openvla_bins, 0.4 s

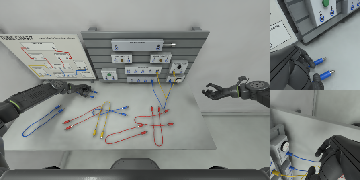R 402 -12 597, -85 -40 34, 0 66 75, 14, tips 14 21 90, 14 59 92, 6 36 62, -9 34 56, -18 33 50. L -322 30 721, 38 67 64, -32 74 -59, 6, tips 14 -26 89, 15 -53 90, 5 -36 61, -8 -34 54, -18 -33 50. Base. Head 0 52. Camera 615, 0 -62 -78

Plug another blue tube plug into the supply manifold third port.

128 128 128 128 128 128 47 128 128 128 128 128 128 128 128 128 128 128 128 128 128 128 132 141 141 128 128 128 31 128 128 128 128 128 129 128 129 128 128 128 128 129 127 128 128 128 128 128 128
